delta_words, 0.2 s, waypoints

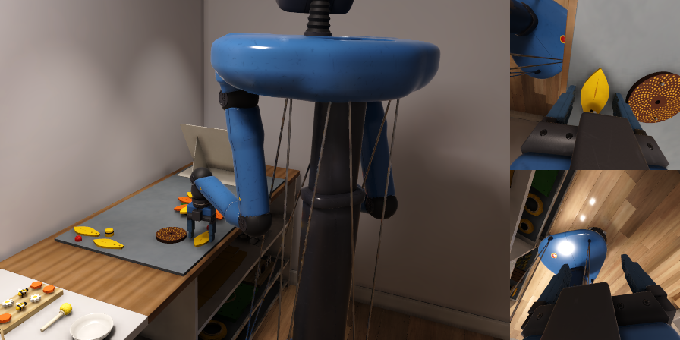R 293 759 1586, 0 100 0, 92 0 40, 94. L -167 743 1442, 0 100 -1, -95 0 32, 70. Base. Camera 1527, 1 32 95, 100 -4 0

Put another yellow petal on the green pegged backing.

R right 0 L down 6 tipaway 0 close 29 B500500500
